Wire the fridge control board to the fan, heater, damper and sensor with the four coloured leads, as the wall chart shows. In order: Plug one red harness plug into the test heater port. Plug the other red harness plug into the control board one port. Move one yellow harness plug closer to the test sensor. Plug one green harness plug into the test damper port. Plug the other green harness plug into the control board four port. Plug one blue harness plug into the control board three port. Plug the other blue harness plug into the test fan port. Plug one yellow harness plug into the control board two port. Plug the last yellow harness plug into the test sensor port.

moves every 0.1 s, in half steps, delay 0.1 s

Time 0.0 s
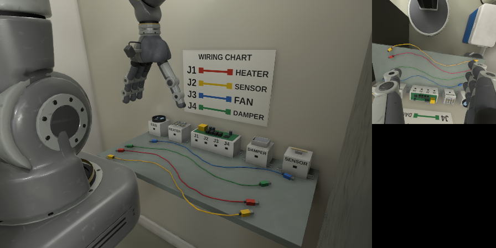C521 R475539411500600500414500550152t500408676i530590678m500590678r470590678e451426326

hold
B505500500
B516500500
B526500500
B526500500
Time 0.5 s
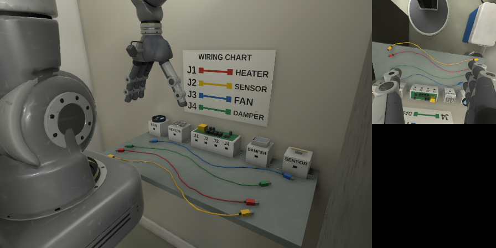C521 R477539415500600500414500550152t500408676i530590678m500590678r470590678e452426329

B515500500
hold
hold
hold
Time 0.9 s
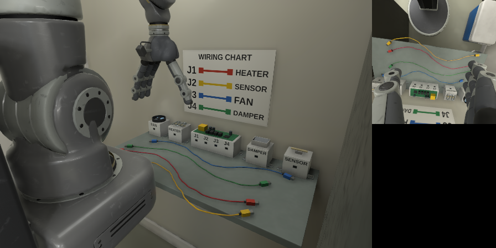C521 R480539420500600500414500550152t500408676i530590678m500590678r470590678e456426336

hold
hold
hold
hold
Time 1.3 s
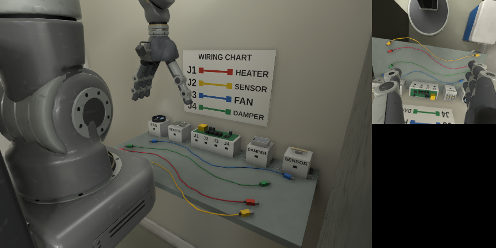C521 R480539420500600500414500550152t500408676i530590678m500590678r470590678e456426335

hold
hold
hold
Ri500504498r500504498
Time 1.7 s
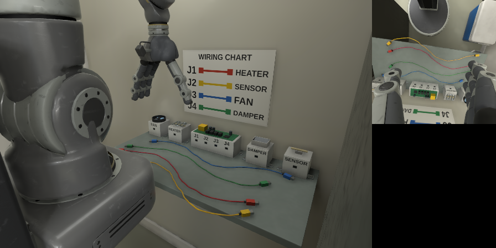C521 R480539420500600500414500550152t500408676i530590678m500590678r470590678e456426335

Ri500515493r500515493
Ri500522489r500522489
Ri500523487r500523487
Ri500517488r500517488
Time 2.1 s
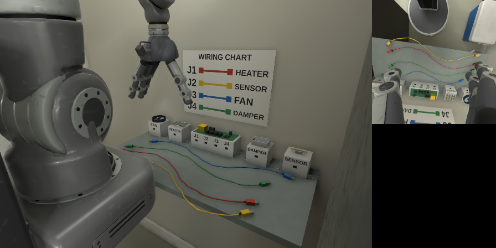C521 R480539420500600500414500550152t500408676i530610668m500590678r470610668e456426335

Ri500511492r500511492
Ri500510492r500510492
hold
Rt500503500m500498500
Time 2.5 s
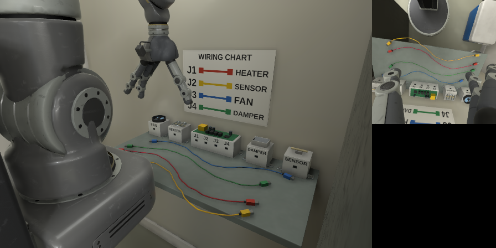C521 R480539420500600500414500550152t500407676i530623659m500590678r470623659e456426335

R493506507503494494500t500511500m500489500
R486514516506484489500t500512500m500488500
R476522525507476483500t500511499m500489499
R471530530509470479500t500509499m500490499
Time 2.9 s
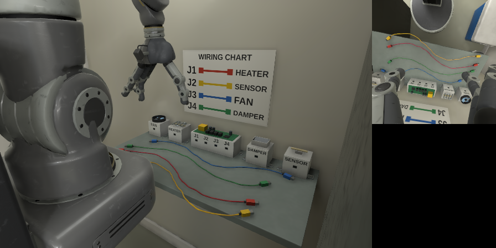C521 R478542423508600503409506541136t500419676i530623658m500578678r470623658e456426336

R466536538514462476500t500507500m500489500
R460540543518456474500t500506500m500488500
R457540546520452477500t500506500m500488500
R457542546519450479500t500507500m500488500
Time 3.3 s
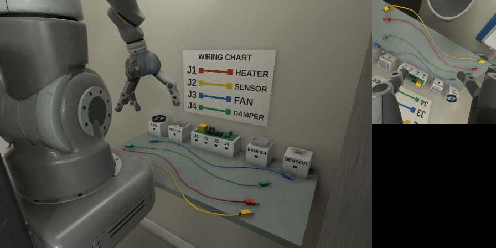C521 R471550432521596517403519516117t500426676i530623658m500566678r470623658e455426339

R457542546519450482500t500508500m500488500
R459540545518450486500t500508500m500488500
R459540545518450490500t500509500m500488500
R461540543515452492500t500509500m500488500
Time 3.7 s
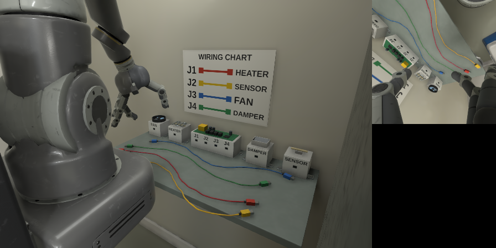C521 R462559443523590537407531483095t500434676i530623658m500552678r470623658e454428346

R464538541513454496500t500510500m500488500
R466534540510454497500t500510500m500488500
R474524529506464499500t500510500m500488500
R483516518504476501500t500509500m500488500
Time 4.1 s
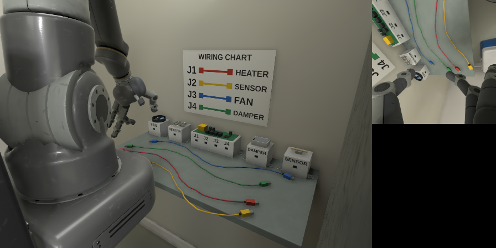C521 R453568453510586551420537453068t500445676i530623658m500537678r470623658e453431357

R488508514504482501500t500511500m500488500e488504512
R488510510502482500500t500511500m500490500e494504513
R488510512502482500500t500512500m500495500e514506516
R488512514500480502500t500512500m500496500e533508521
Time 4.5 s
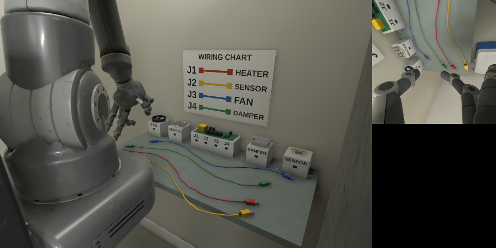C521 R450570456503585553427538443045t500457676i530623658m500525678r470623658e453432360

R486514516500476502500t500513499e547512525
R481514518500472502500t500513499e555514528
R475516521498466502500t500503499m500498499e550518531
R472518526496462501500t500508498i500499500m500487496r500499500
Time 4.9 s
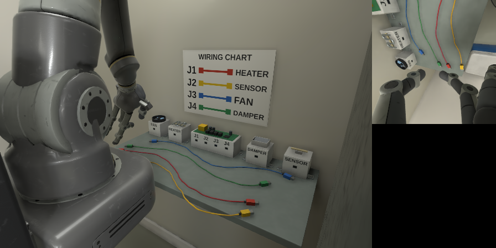C521 R445574459490585551441536428030t500469676i530623658m500522678r470623658e463435367

R470522528494458501500t500504500i500501498m500501500r500501498
R470522528492458501500m500502501
R470526526488458498500t500503501
R470532524486458496500t500503499i500505496m500495498r500505496
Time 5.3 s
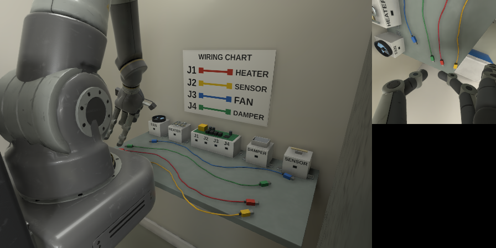C521 R439579465477588542463532413025t500473675i530619662m500521678r470619662e464439374

R468538524485458492500t500500501i500505495m500501500r500505495
R470542524483458490500t500501500i500503497r500503497
R471546522481460489500i500505496r500505496e453550562
R473548520482464487500i500503497r500503497e437554558
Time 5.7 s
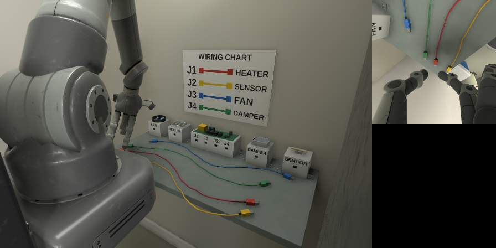C521 R432589470473594518500519402024t500474676i530619662m500521678r470619662e455451391

R475546519484468486500t500501500i500503497r500503497e430554549
R476544515488472484500i500505496r500505496e432552541
R480540511490476486500i500505496r500505496e437548533
R484534510490480488500
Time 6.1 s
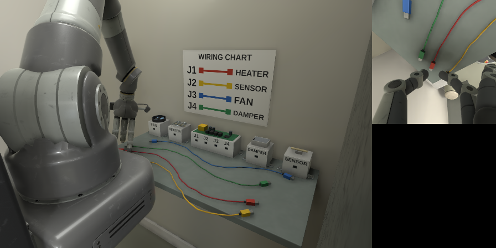C521 R427599473481598502524506403024t500475676i530621660m500522678r470621660e441462401

R487528508492484489500
R491522505495490491500e468528512
R494512501499494496500e477516505
hold
